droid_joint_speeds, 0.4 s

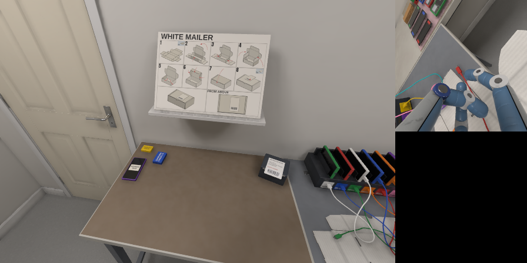R joints 68 41 6 93 91 -24 95, 272 -642 108, -3 -75 -67, -15 66 -73, 23, tips 0 28 102, 13 7 146, -13 8 146. Torso joints 530. Base. Camera 26 166 720, 79 13 -60, 17 -99 0

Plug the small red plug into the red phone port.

[0.14, 0.41, 0.34, -0.64, 0.79, -0.32, -0.62, 0.84, 0.000, 0.000, 0.003, 0.000, 0.000, 0.000, 0.000, 0.000, 0.000, 0.000, 0.000, 0.000, 0.000]
